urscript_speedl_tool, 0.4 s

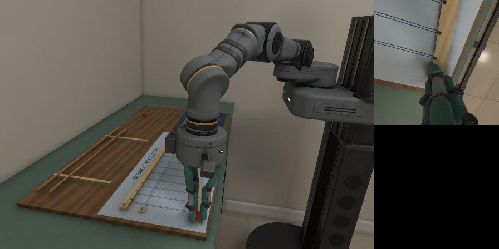R 37 389 502, 0 100 0, 66 0 75, 14. Base. Camera 1224, 1 34 94, 100 -4 0

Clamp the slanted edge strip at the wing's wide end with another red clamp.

speedl(in_tool([0.000, 0.000, 0.024, 0.00, 0.00, 0.00]), a=5)
rq_move(240)
set_base([0.000, 0.000, 0.000])
